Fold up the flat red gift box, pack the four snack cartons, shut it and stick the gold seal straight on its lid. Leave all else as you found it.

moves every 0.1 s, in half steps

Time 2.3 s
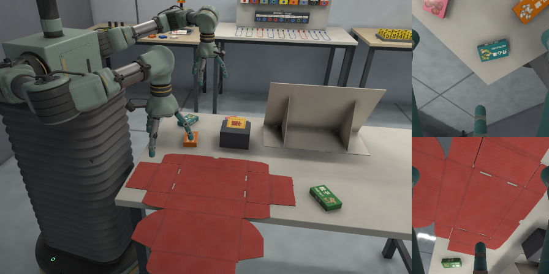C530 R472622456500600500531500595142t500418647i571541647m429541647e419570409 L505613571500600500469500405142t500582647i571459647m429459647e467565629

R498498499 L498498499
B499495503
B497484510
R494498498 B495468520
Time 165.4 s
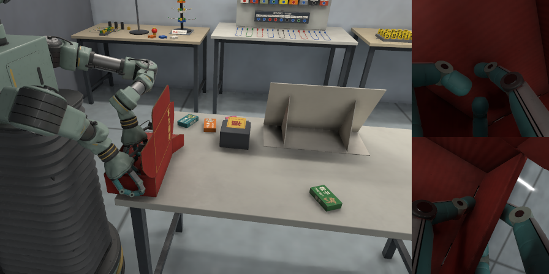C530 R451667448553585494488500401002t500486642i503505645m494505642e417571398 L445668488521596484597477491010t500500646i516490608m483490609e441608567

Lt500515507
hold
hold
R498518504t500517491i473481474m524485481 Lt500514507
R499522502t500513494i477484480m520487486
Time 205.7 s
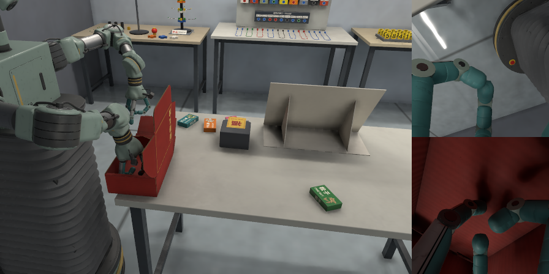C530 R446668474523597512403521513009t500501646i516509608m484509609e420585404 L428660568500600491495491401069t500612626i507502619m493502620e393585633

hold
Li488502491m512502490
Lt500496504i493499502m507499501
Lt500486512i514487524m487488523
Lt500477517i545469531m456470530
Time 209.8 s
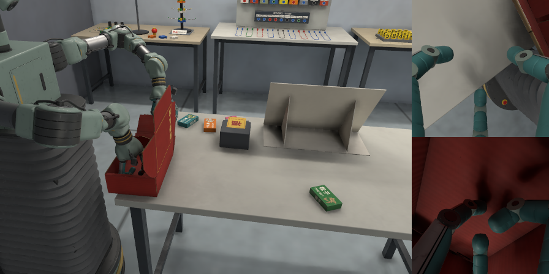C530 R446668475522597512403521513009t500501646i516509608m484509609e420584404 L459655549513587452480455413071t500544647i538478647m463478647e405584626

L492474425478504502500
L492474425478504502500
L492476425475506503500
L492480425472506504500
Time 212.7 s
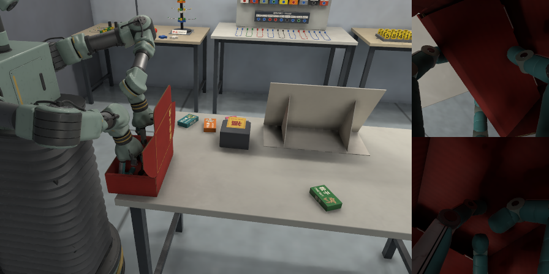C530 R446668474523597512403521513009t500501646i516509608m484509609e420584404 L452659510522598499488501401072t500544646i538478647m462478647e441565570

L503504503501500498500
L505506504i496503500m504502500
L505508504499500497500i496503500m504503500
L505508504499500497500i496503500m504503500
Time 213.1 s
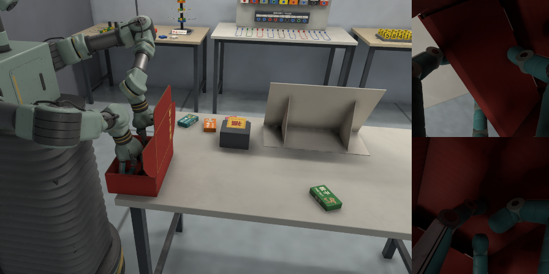C530 R446668474523597512403521513009t500501646i516509608m484509609e420584404 L453660510523597499488502401065t500544647i534481647m466481647e441566570

L507506505i495503500m504503500
L507506505500500496500i501500500m505503500
L507506505i502499500m505503500
L504506506500500496500m505503500
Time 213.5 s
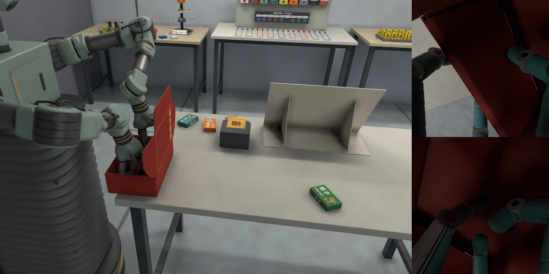C530 R446668474523597512403521513009t500501646i516509608m484509609e420584404 L454661510525597498488501401061t500545647i533481647m471483647e441567571

L504506506i501499500m505503500
L504506506t500499500m505503500
L505506504502500496500m505503500
L505506504m505503500
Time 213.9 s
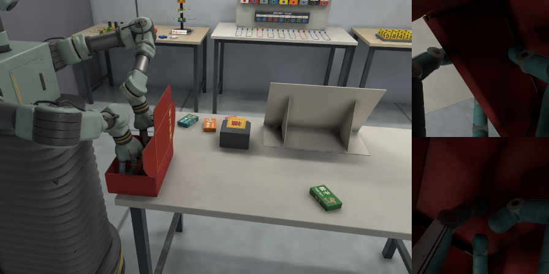C530 R446668474523597512403521513009t500501646i516509608m484509609e420584404 L455662511526597498488501401059t500545647i533481647m476486647e441567571

L505506504500498496500t500499500m505503500e502500496
Lm505503500
Lm505503500
Lm505503500
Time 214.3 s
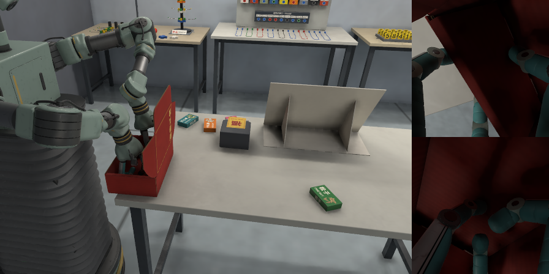C530 R446668474523597512403521513009t500501646i516509608m484509609e420584404 L455663512528596498489501401055t500546647i533481647m481489647e441567571

Lt500499500m506504499
Lm506504499
Lm506504499
Lt500480500i490506501m508507500
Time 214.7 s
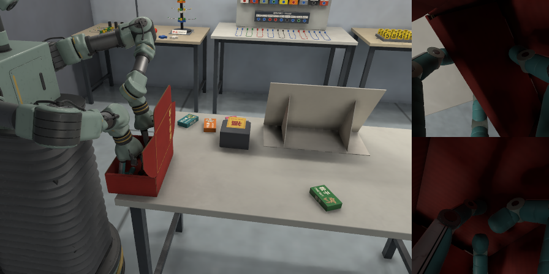C530 R446668474523597512403521513009t500501646i516509608m484509609e420584404 L455663512528596498489501401052t500546647i533481647m485490648e441567571

Lt500481501i492505503
Rt500488506 Li492505503m506509500
Li491505502m507512498
Li489506500m507513497
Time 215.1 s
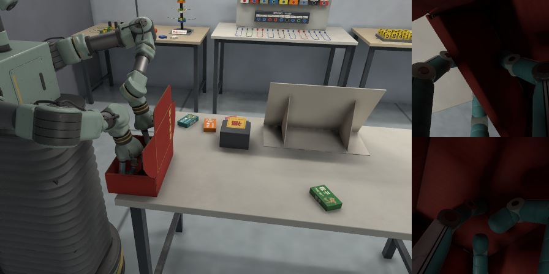C530 R446668474523597512403521513009t500501646i516509608m484509609e420584404 L455663512528596498489502401032t500531649i523487650m489492650e441567571

Lt500496499i487507498
Li486508496m505511496
hold
hold
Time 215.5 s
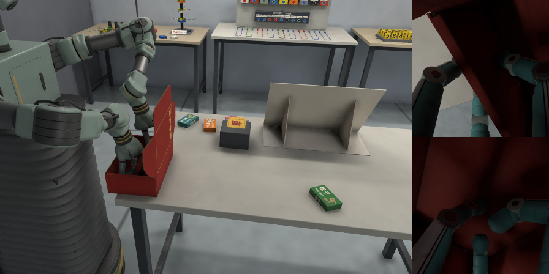C530 R446668474523597512403521513009t500501646i516509608m484509609e420584404 L455663512528596499489502401022t500531649i510493648m490493650e441567571

Li493506497
Li490509496
Li489511495
Li489513493
Li489514492
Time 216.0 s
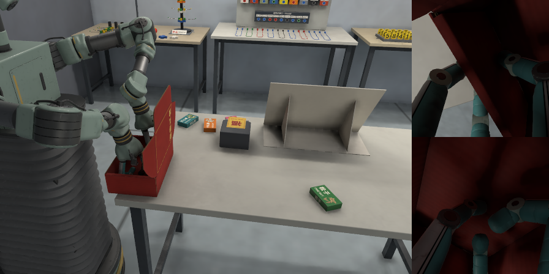C530 R446668474523597512403521513009t500501646i516509608m484509609e420584404 L455663513528596499489502401019t500532649i506495648m490494650e441567571

Lt500489496i492506495m514508492
Lt500476490i478514483m529516479
Lt500465482i467521468m540523463
Lt500463480i464524461m539526458
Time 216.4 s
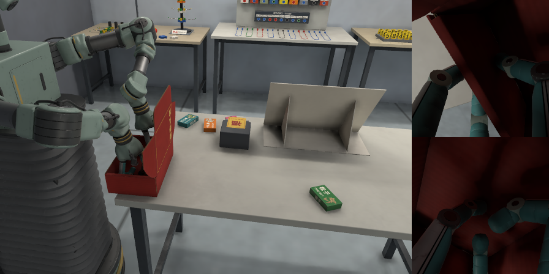C530 R446668474523597512403521513009t500501646i516509608m484509609e420584404 L455663512528596499489502401012t500526646i504494647m494494649e441567571

Lt500466481i464525460
Lt500470483i465523462m539525458
Lt500479488i465521463
Lt500479487
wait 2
L498500490498502499500
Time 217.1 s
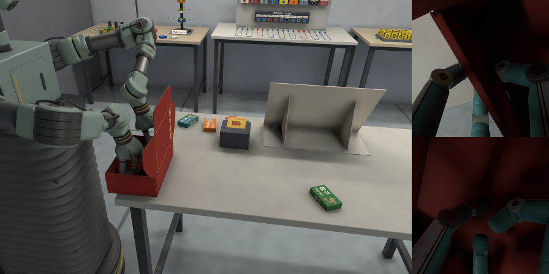C530 R446668474523597512403521513009t500501646i516509608m484509609e420584404 L456663513528596499490502401002t500516643i504497646m495497648e441567571

L496504490501502498500
L496508490
Rt500488507 L495512491503500499500
L495518491
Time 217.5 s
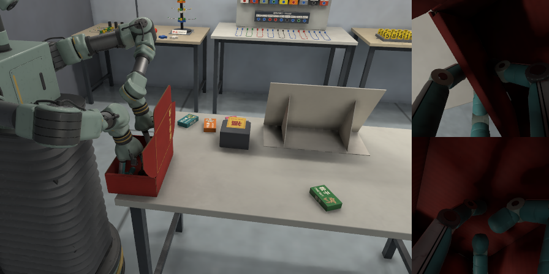C530 R446668474523597512403521513009t500501646i516509608m484509609e420584404 L455664513529596501490504401002t500516643i504497646m495497647e441567570

L495522491503500499500
L494526493502500501500t500478487
Rt500488506 L494528493502500501500
L496532494502498501500
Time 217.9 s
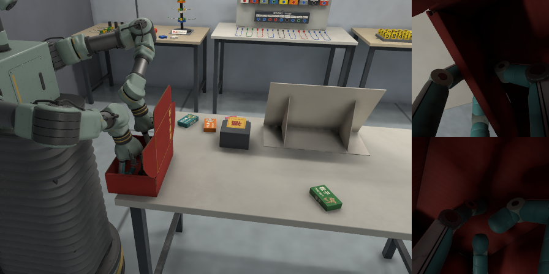C530 R445668474523597512403521513009t500500647i516509608m484509609e420584404 L455664513530595502491505401002t500515642i504497646m495496647e442568569

L495534496504500502500
L495534496
Rt500488506 Lt500480488
Li464522463
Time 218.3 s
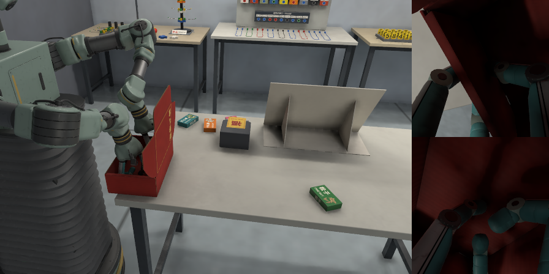C530 R445668474523597512403521513009t500500647i516509608m484509609e420584404 L455665513531595504492507401002t500514641i504496646m496496647e442569567

hold
hold
R493486497 L494520498t500483491i467521467m536523464
R490446494 L494514498501500503500t500485493i468520471m534522468
R489410491 L496508498502500501500t500486494i470519473m533521470
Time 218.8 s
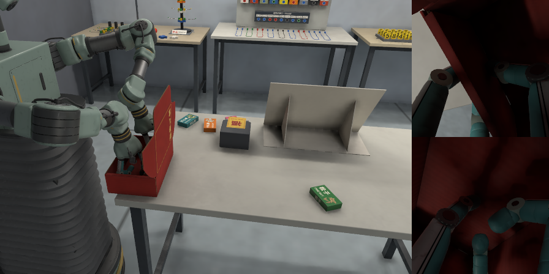C530 R445666474522597511403520513014t500491651i516509608m484509609e420582404 L455665513531595504492507401002t500514641i504496646m495496648e442568567

R486382492500498500500t500504498 L498502499503498499500t500487494i471518474m532520471
R482378492t500509496 L499500497t500487494i472518475m531519472
R482380486498496499500t500509495 L503500497t500487494i472517476m531519473
R482398460495484502500t500506496 L525500497t500487494i473517477m530518474
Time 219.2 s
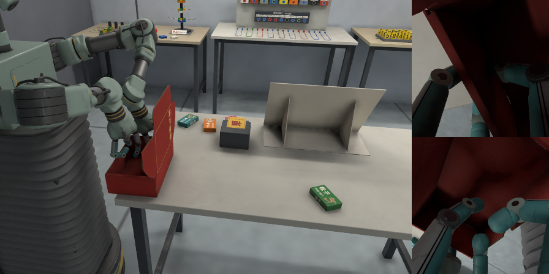C530 R442644472522597511403521511010t500498648i516509608m484509609e416569400 L456665512531595505493508401002t500516643i504497646m495497648e442568566

R479420431490470504500t500503498e449434446 L549502497500502500500t500487494
R477448399485454509500e437450428 L569502496t500487494i473516478
R476470382483444510500e432464424 L575502497500504500500m529518475
R475484373482440512500e428478423 L578502495
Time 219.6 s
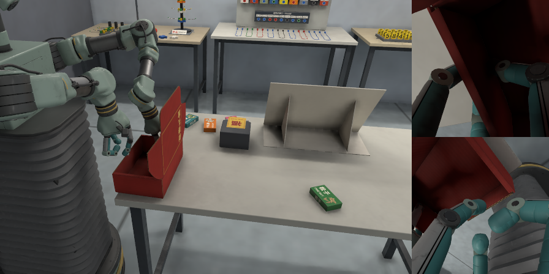C530 R438636456515599508403516484009t500500647i516509608m484509609e406559390 L467665512531595505491508401003t500516643i505497646m495497648e442568566

R474488370482438512500e427484426 L580502496t500488494
R476490371484438513500e427488431 L580502496500502500500
R476490371486436514500e427488437 L579502498i473515478m529517475
R476490371488436514500 L579502498500502500500
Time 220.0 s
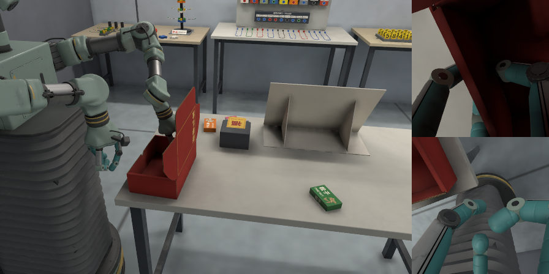C530 R435635436507600504412508454009t500500647i516509608m484509609e393557377 L478665511531595504490508401003t500517643i505498646m495497648e443570565

R477490378490440513500 L577502497500502500500
R481492414492456510500 L577502497501502498500
L579502498501502498500
R496496490 L579502498500504500500
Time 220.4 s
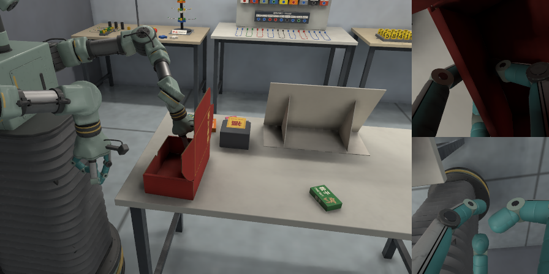C530 R431634419500600500428500431009t500500647i516509608m484509609e384556371 L493665510532595504489508401003t500517643i505498646m495497648e444573561

L574502498
L552502500
R499498502
R497498501
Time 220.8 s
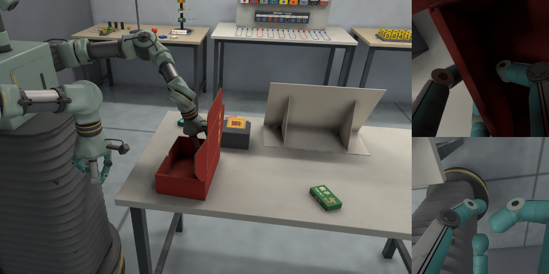C530 R431634419500600500428500431009t500500647i516509608m484509609e384556371 L502665509531595504487508401003t500517643i505498646m495497648e445577558

L499502502
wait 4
R498496504
hold
hold
Rt500496502i501501505m499501504
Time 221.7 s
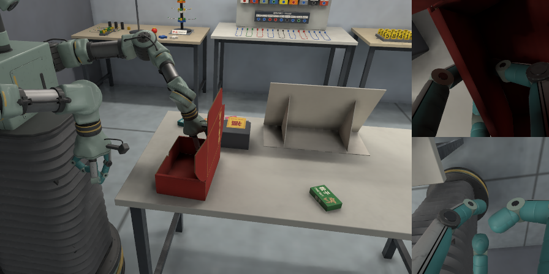C530 R431633419500600500428500431009t500500647i516509608m484509609e384556371 L502665509531595504487508401003t500517643i505498646m495497648e445577557

Rt500476507i509505522m491505521
Rt500452508i529517537m471517537
Rt500433501i544525534m456525534
Rt500441494i546526518m454526518
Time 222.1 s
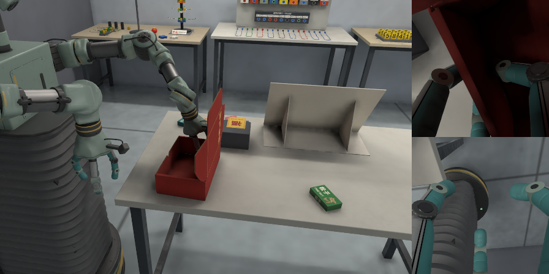C530 R431633419500600500428500431096t500444654i549528647m452528647e384556371 L502665509531595504487508401003t500517643i505498646m495497648e445577557

Rt500462491
Ri515509498m485509498 Li474515478m528517475
Li475515478
Lm527517475
L499500502t500493498i488508491m513509490
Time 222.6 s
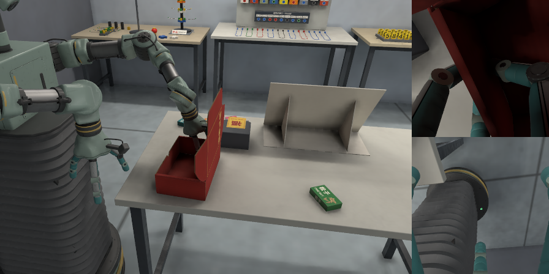C530 R431633419500600500428500431142t500418646i571541647m429541647e384556371 L502665509531595504487508401003t500517643i505498646m495497648e445577557

L498500499t500499500i503500500m497500500
Lt500501500i505499500m495499500
L498500499t500502500i506499500m494499500
L496486500499502502500t500504500i506499500m494499500
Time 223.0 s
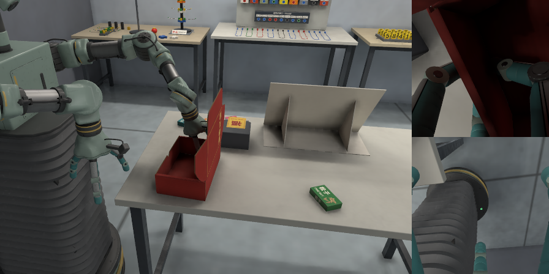C530 R431633419500600500428500431142t500418646i571541647m429541647e384556371 L502665509531595504487508401011t500519643i509496646m491495648e445577557

L492460503497504503500t500510501i512495500m489496499
L487434505495508507500t500523502i522487500m475487498
R497496503 L485420509492510508500t500522503i521487500m478487499
L485420511494510508500t500513502i514490500m485490500
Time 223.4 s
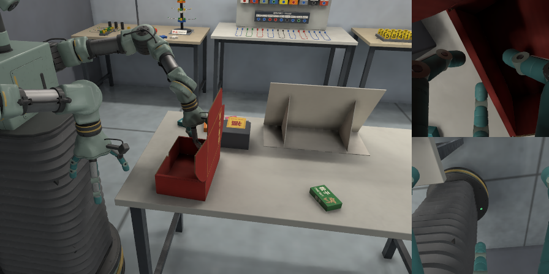C530 R431633419500600500428500431142t500418646i571541647m429541647e384556371 L500655510528596500483505402056t500541646i529485647m470484647e444572561

L485424515494508508500t500502501m495496500
L490440520495506507500t500496500
L497460529496504505500t500494500
L502486531t500495500i499500500m501500500
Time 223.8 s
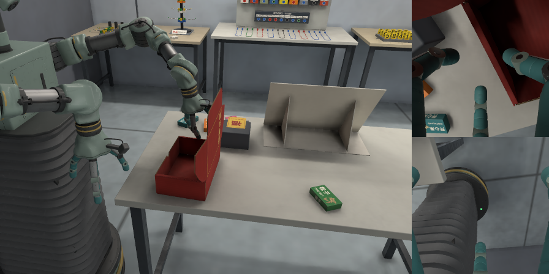C530 R431633420500600500428500431142t500418646i571541647m429541647e384556371 L499646513524597496479502402058t500538646i532482646m468482647e442566566

L503504529
L501516518
L500524511m501500500
L498528504
